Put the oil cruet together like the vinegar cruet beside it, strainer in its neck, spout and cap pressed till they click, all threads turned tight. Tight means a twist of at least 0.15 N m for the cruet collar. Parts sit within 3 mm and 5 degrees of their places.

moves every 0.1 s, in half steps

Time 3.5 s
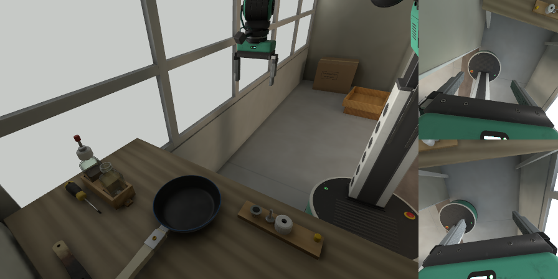C536 R534563423500600500415500552110e565452489 L661522360500600499414501552110e731406363

R501500496 L501500496
B500499504
R500500497 B501494512
B501487525
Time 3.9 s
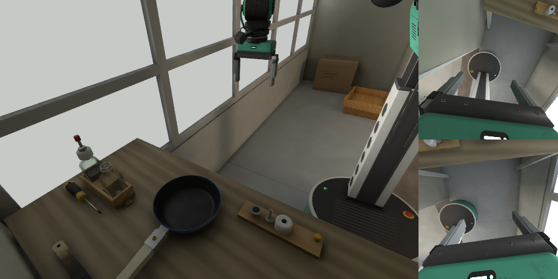C536 R533562420500600500413500550110e564452488 L661522359500600499413501550110e731406364

B502479537
B503472548
B504466557
L499500504 B504461565
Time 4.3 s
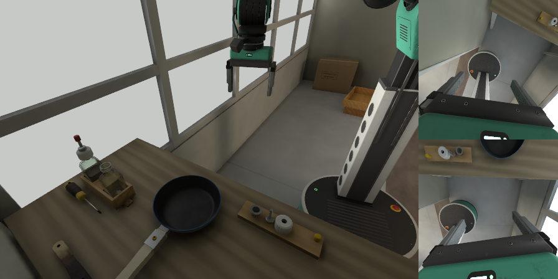C536 R525563398500600500407500537110e547453473 L661522357501600499407501536110e729406373

B504457571
B505454576
B506453579
B506453580
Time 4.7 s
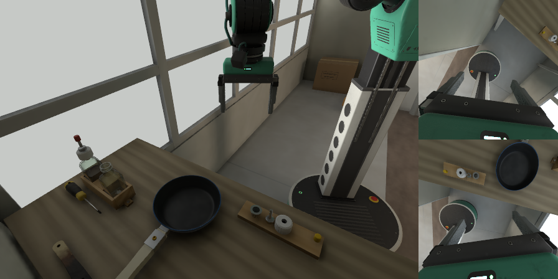C536 R519563366501600500401501515110e525453445 L661522357501600499401501514110e724406387

B506454578
B506456575
B505459570
B504464562
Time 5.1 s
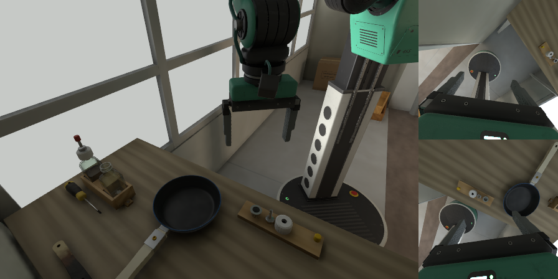C536 R521563334501600500400501493110e510453411 L661522355501600500400501493110e716406399

B503469553
B503475544
B502481533
B501489520
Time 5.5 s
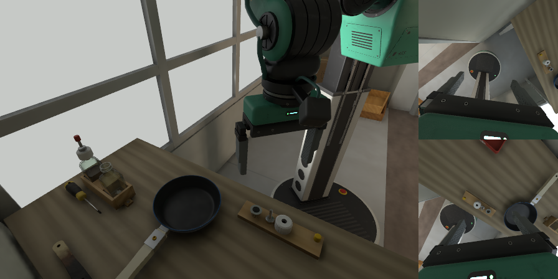C536 R525563317501600500402501482110e504453390 L662522355501600500402501481110e711406405

hold
hold
hold
hold
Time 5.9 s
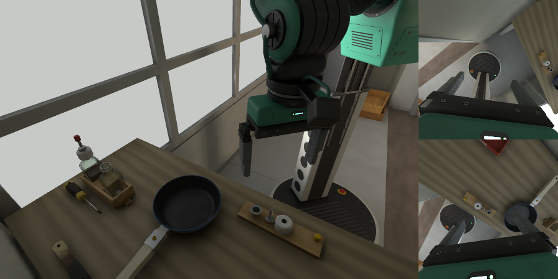C536 R526563317500600500402500481110e504452388 L663522355501600499402501481110e710406406

hold
hold
hold
hold
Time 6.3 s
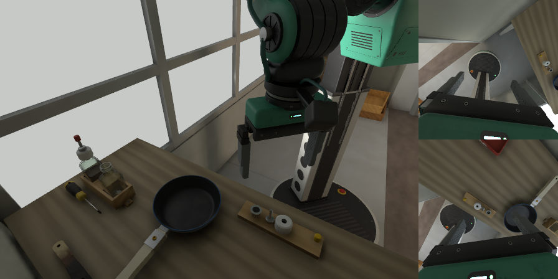C536 R526563316501600500402501481110e504453388 L662522355501600500402501481110e710406405

R503500506500498500460
R503518514500494500460
R501540524500488500460
R501564535500480500466
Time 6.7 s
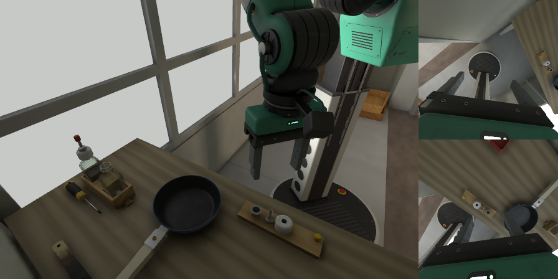C536 R526567319501600500403501477070e503455388 L662522355501600500402501481110e710406405

R498582544499474501500
R501590550499470501500e486538483
R502592551500470500500e486542480
R504592552500470500500
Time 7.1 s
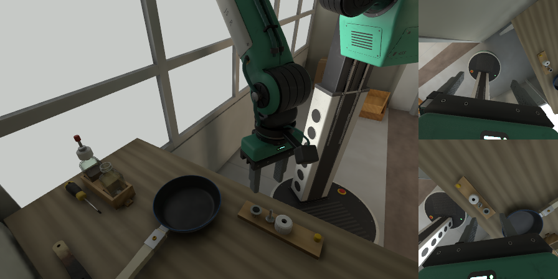C536 R526589329500600500411501455052e500462385 L662522355501600500402501481110e710406405

R501594552500470500500
R501588550499470501500
R500580545499474501500
R501562535500480500500
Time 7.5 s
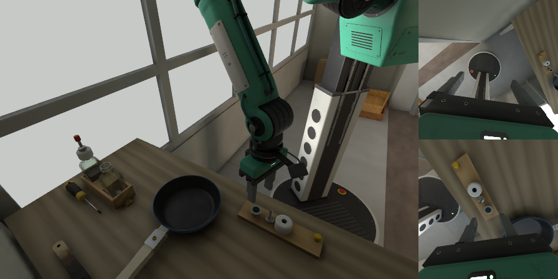C536 R525607339500600500422500438052e496475383 L662522355501600500402501481110e710406405

R501542524500486500500
R503518514
hold
hold
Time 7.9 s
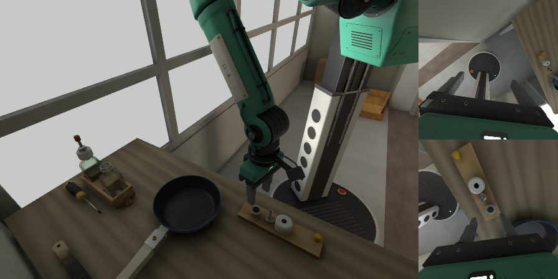C536 R526611341500600500424500434052e494480383 L662522355501600500402501481110e710406405

R501498501
R500502500
R499516499
R497532497
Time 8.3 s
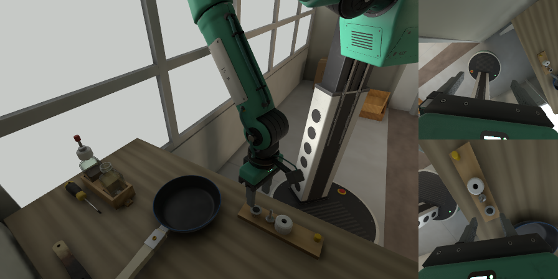C536 R525614340500600500424500435052e494482384 L662522355501600500402501481110e710406405

R497544497
R497546497
R499540499
R501530501
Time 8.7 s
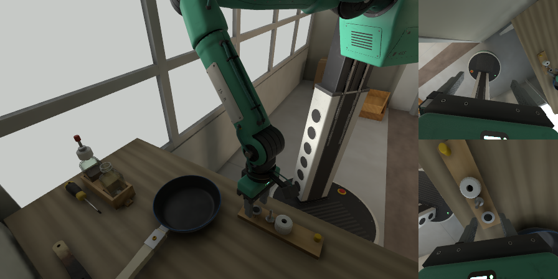C536 R524623339500600500424500435052e491495387 L662522355501600500402501481110e710406405

R503514503
hold
hold
hold
R500498503
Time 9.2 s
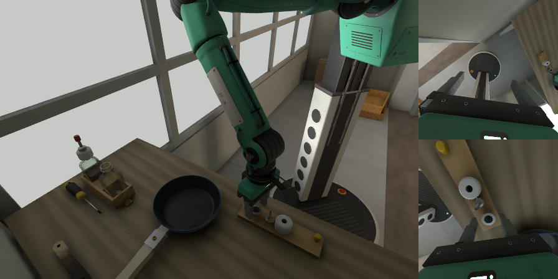C536 R525624339500600500424500435052e491497387 L662522355501600500402501481110e710406405

R500498503500500500477
hold
hold
R501498501500500500496
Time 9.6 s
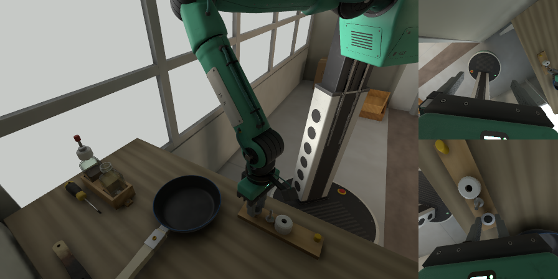C536 R524624339500600500424500435031e491497387 L662522355501600500402501481110e710406405

hold
hold
R501484501
R501462501
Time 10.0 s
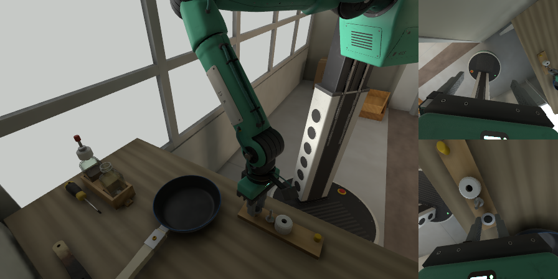C536 R524623339500600500424500435031e491496387 L662522355501600500402501481110e710406405

R499434501
R493410504
R472406511500498500500
R440420522500494500500
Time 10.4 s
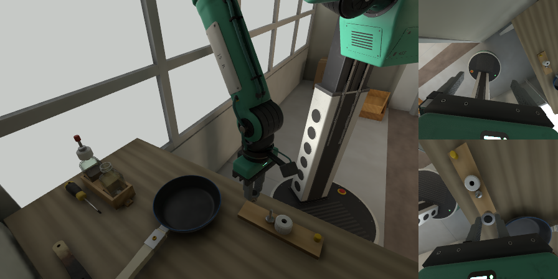C536 R520606340500600500425500434031e496474383 L662522355501600500402501481110e710406405

R418434530500490500500
R408442532500490500500
R405450532500490500500
R405454535501490501500
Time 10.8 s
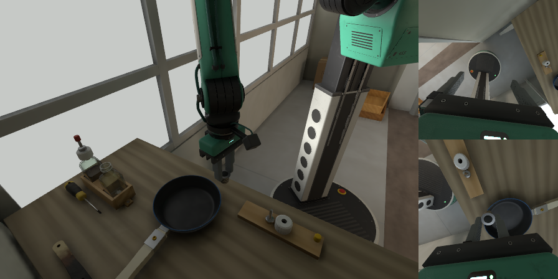C536 R500594347501600500430500429031e501458389 L662522355501600500402501481110e710406405

R401458536501490501500
R401466536501490501500
R399472537501488501500
R399480537501488501500
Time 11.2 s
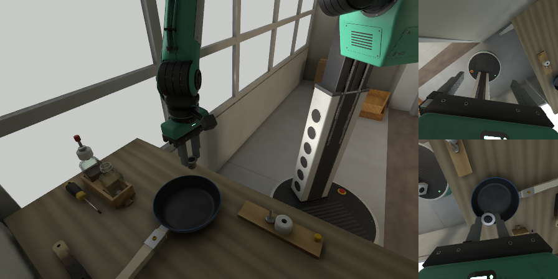C536 R479588354501600500435500424031e499457403 L662522355501600500402501481110e710406405

R396486537499488501500
R394490537499490501500
R395490539501490501500e486530523
R396490537501488501500e486534514
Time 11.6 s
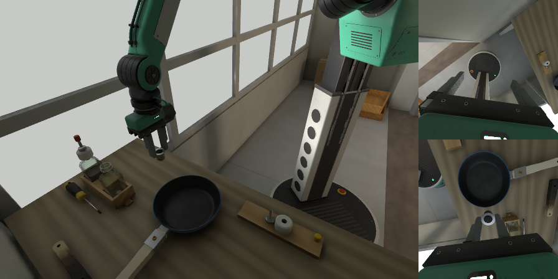C536 R457586362501600500441500419031e496462411 L662522355501600500402501481110e710406405

R398492536501488501500
R398492536501490501500
R398492536501490501500
R402490534500490503500
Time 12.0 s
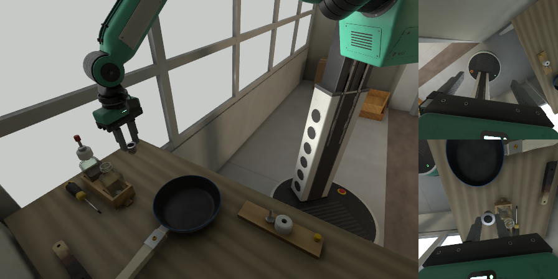C536 R435585369501600500448501415031e493471414 L662522355501600500402501481110e710406405

R419492529499492501500
R442492524500494500500
R467494515501496501500
R487496507
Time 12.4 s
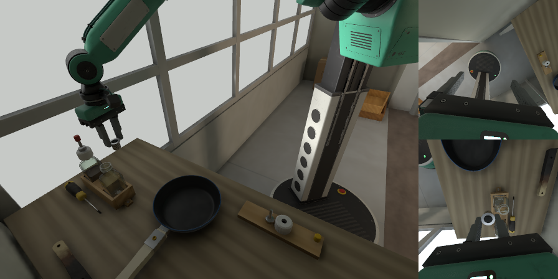C536 R424584373501600500452500413031e491478413 L662522355501600500402501481110e710406405

hold
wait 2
R503498503
R500498500
R489504486
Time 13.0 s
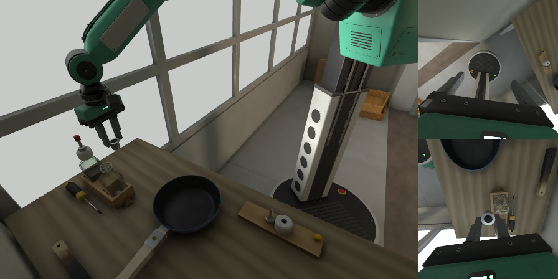C536 R423584373500600500451500413031e491478413 L662522355501600500402501481110e710406405

R478510472
R468520459
R466524457
R479530473
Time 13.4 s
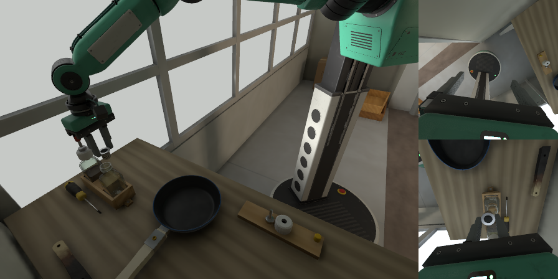C536 R417588365501600500451500413031e489489404 L662522355501600500402501481110e710406405

R493532493
R500532503
R504528504
R503526503
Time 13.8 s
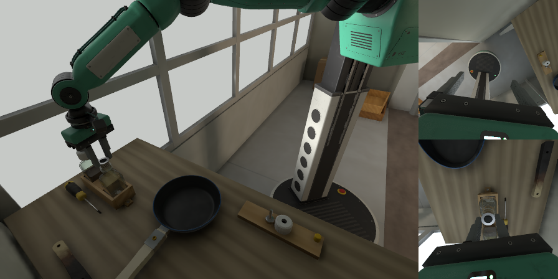C536 R416596364500600500451500413031e489495400 L662522355501600500402501481110e710406406

R501524501
R503514500
hold
hold
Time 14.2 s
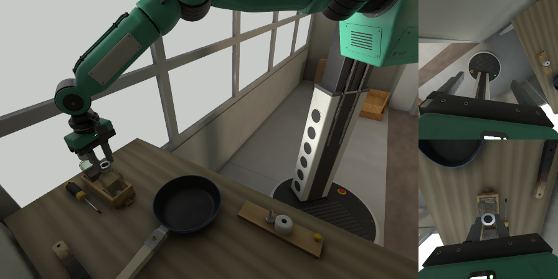C536 R416599364500600500451500413031e489497398 L662522355501600500402501481110e710406405

hold
R503502503500500500531
hold
hold
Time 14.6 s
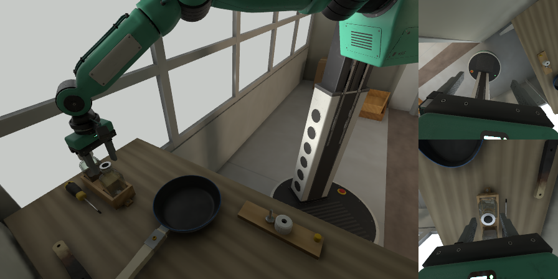C536 R416600364500600500451500413062e489497398 L662522355501600500402501481110e710406405

hold
R503490503
R504470501
R511454500
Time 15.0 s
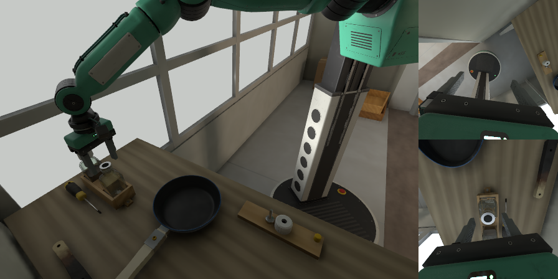C536 R416597363500600500451500413062e489496399 L662522355501600500402501481110e710406405

R544462493500498500500
R582480484499494499500
R605494475499490499500e507440527
R611498473500490500500
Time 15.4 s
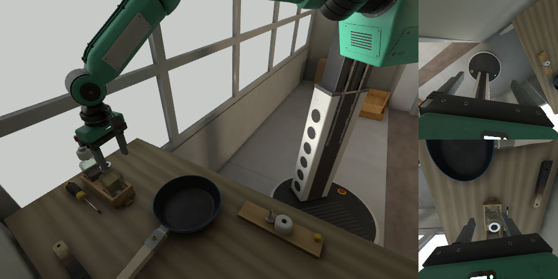C536 R430592360500600500455500411062e490483407 L662522355501600500402501481110e710406405

R612502471500492500500
R609504471499492499500
R611504473499492499500
R611504473499492499500
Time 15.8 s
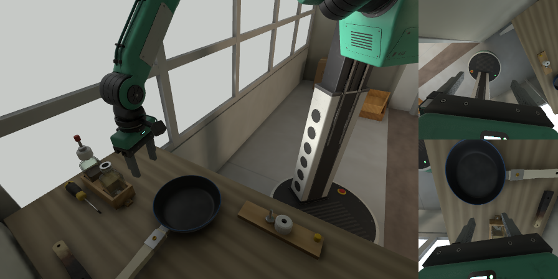C536 R453594353499600500461500408062e492474409 L662522355501600500402501481110e710406405

R611502473499492499500
R611504473500490497500
R611504473500490497500
R611506473499492499500
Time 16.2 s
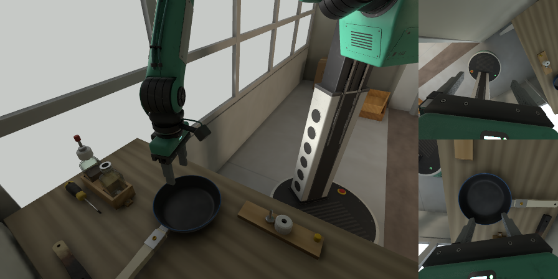C536 R473594348500600500466500406062e493471407 L662522355501600500402501481110e710406405

R611510473500492500500
R609514474500492500500
R609520474499492499500
R606526474499492499500
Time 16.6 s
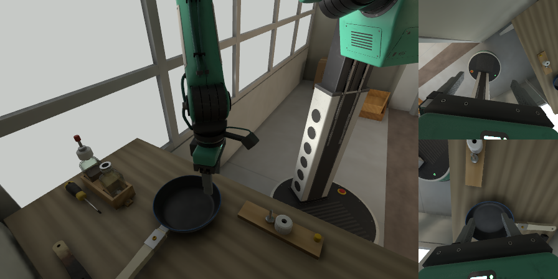C536 R498598341500600500472500404062e492473402 L662522355501600500402501481110e710406405

R606530474499492499500
R605534475500492500500
R603538477500492500500
R602540475500492500500
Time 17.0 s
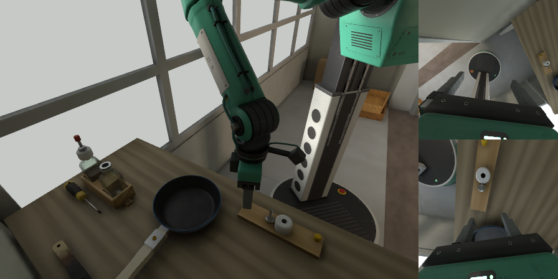C536 R517604336500600500477500403062e490487396 L662522355501600500402501481110e710406406

R598540477499492499500
R591536478499492499500
R571528484500494500500
R550518491
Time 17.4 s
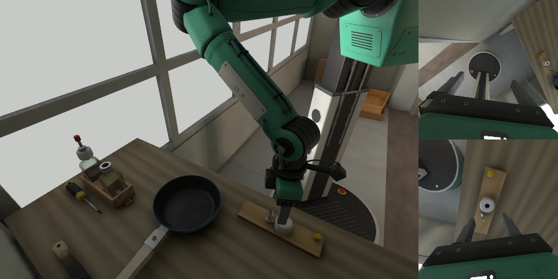C536 R538613330500600500484500401062e490505389 L662522355501600500402501481110e710406406

R524508496
hold
hold
hold
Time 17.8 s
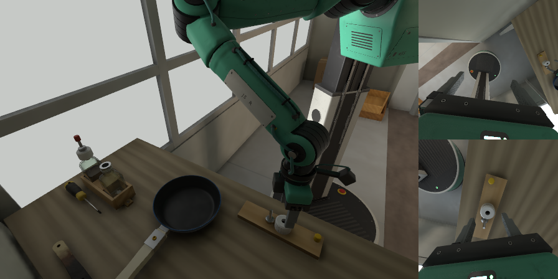C536 R541615329500600500484500401062e491508388 L662522355501600500402501481110e710406406

hold
hold
R503496503
R503496506
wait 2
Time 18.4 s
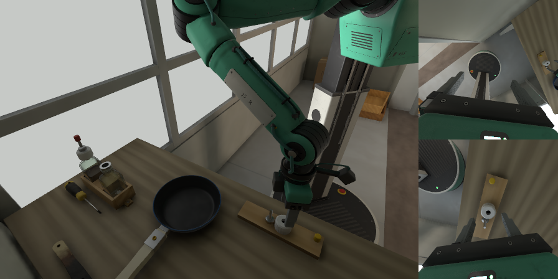C536 R541614330500600500484500401062e491508388 L662522355501600500402501481110e710406406

hold
R501514501
R501530501
R500538503
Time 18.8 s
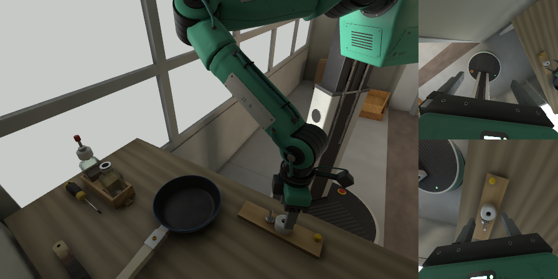C536 R541618330500600500484500401062e491510387 L662522355501600500402501481110e710406406

R499536501
R500536503
R501534504500498500500
R503530503
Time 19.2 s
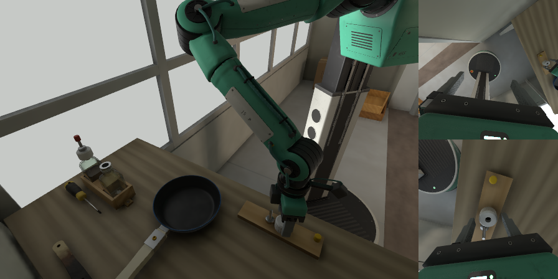C536 R541626330500600500484500401062e492516386 L662522355501600500402501481110e710406406

R501524501
R501512501
hold
hold
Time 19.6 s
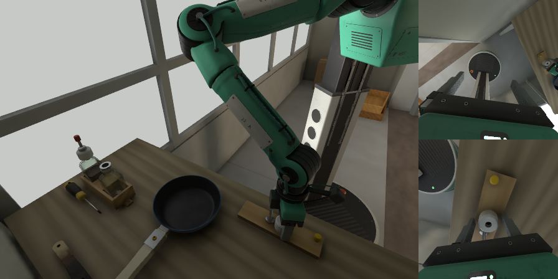C536 R541629330500600500484500401062e493518386 L662522355501600500402501481110e710406406

hold
hold
R501498501500500500460
R501498501500500500460
R501498501500500500460
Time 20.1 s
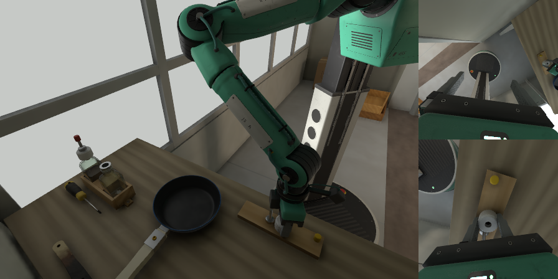C536 R541629330500600500484500401040e493518386 L662522355501600500402501481110e710406406

R501498501500500500490
R501486501500500500490
R501462501499500501490
R499434501
R497412503
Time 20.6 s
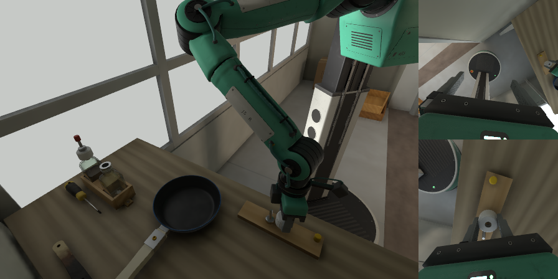C536 R541622329500600500484500401040e492513387 L662522355501600500402501481110e710406406

R482404507
R456408512
R432422519
R416436523501498499500
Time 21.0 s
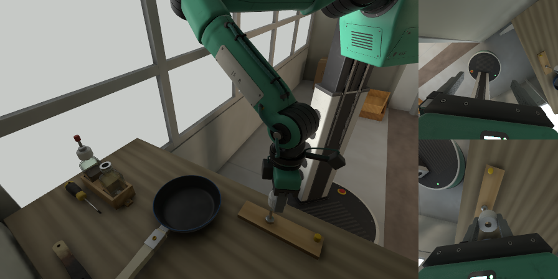C536 R532604332500600500485500401040e490493393 L662522355501600500402501481110e710406406

R408444526
R405446526500498500500
R406450527
R402454529e512440541
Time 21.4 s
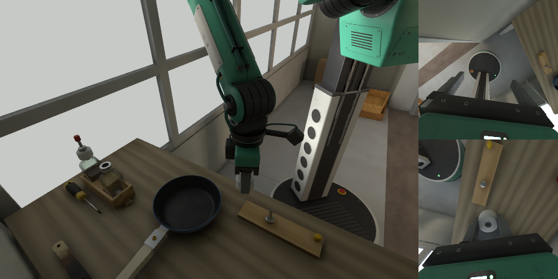C536 R513593337500600500486500401040e493473401 L662522355501600500402501481110e710406405

R401458530501498501500
R399464529
R398470530499496501500
R397476529
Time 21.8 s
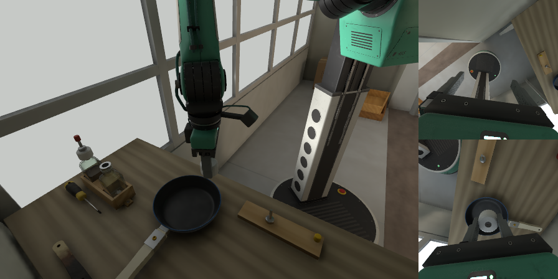C536 R491586343500600500487500401040e495465409 L662522355501600500402501481110e710406405

R397480529501498501500
R396486532501498501500
R396490532
R395492530501498501500
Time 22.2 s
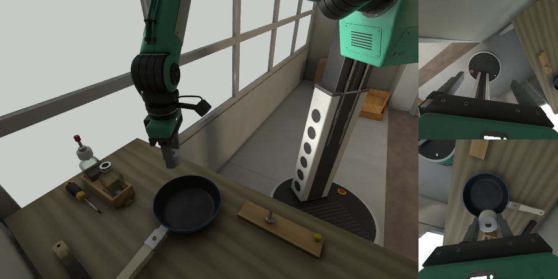C536 R472583348501600500489500401040e494466414 L662522355501600500402501481110e710406405

R395492530501498501500
R395492530
R396492532500496503500
R396492532
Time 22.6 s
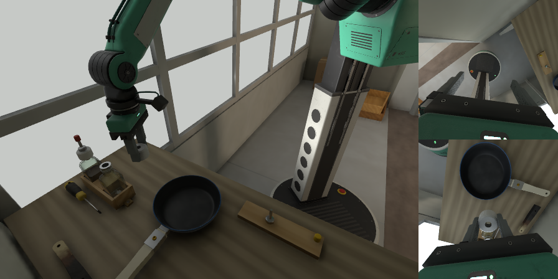C536 R447582355501600500491500400040e492472415 L662522355501600500402501481110e710406405

R396492532
R395492530500498500500
R402498529
R411508526501498501500
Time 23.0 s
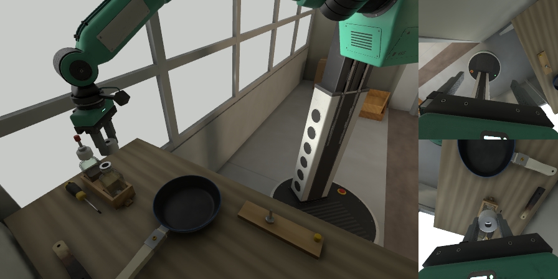C536 R425581361501600500492500400040e490482411 L662522355501600500402501481110e710406405

R436520521
R470530510
R496526504
R503512503
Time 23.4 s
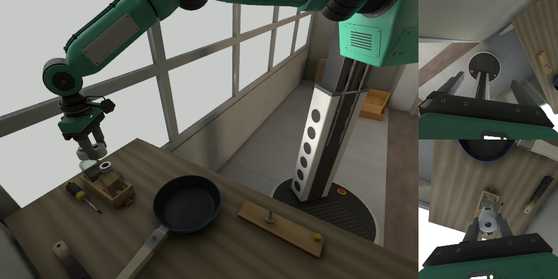C536 R416587363501600500493500400040e489491405 L662522355501600500402501481110e710406405

hold
hold
hold
R504514501
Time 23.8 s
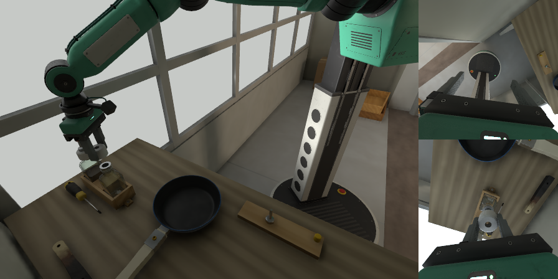C536 R416588363500600500493500400040e489491405 L662522355501600500402501481110e710406405

R506530503
R506538503
R504536501
R504530501
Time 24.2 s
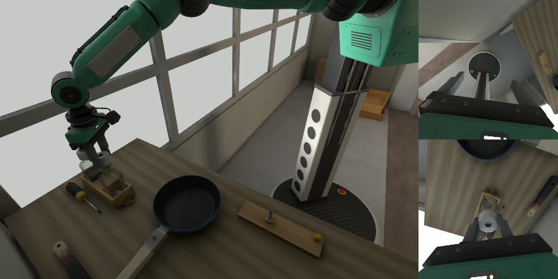C536 R416595363500600500492500400040e489495401 L662522355501600500402501481110e710406405

R503524503
R501520504
R506526503
hold
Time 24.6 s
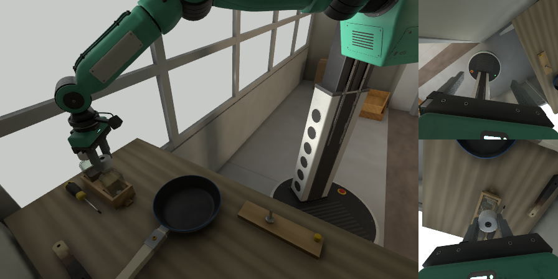C536 R416597363499600500492500400040e489497399 L663522355501600500402500481110e710406405

R504528501
hold
hold
hold
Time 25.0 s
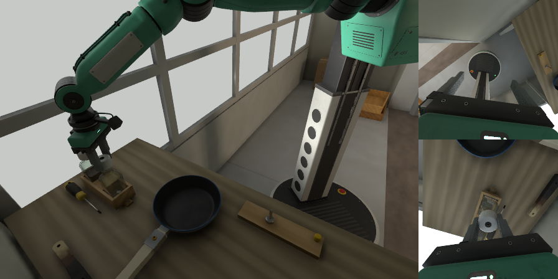C536 R416597363499600501492501400040e489498399 L663523355501600500402501481110e710406405

R507516501
R507504501
R504496501
R506488503
